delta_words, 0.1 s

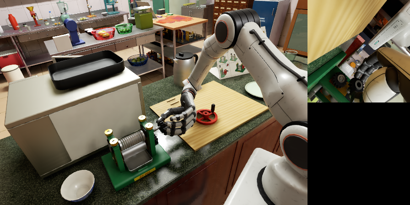R -1 512 579, -86 -1 -52, 51 20 -84, 36, tips 22 39 176, 30 95 178, 6 97 178, -18 90 173, -39 93 155. Base. Camera 626, -5 56 83, 100 9 0

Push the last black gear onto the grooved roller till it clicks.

R left 5 up 1 near 3 tipaway 0 close 15t501535488i499478493m501487496r500500500l500500500 B500500500
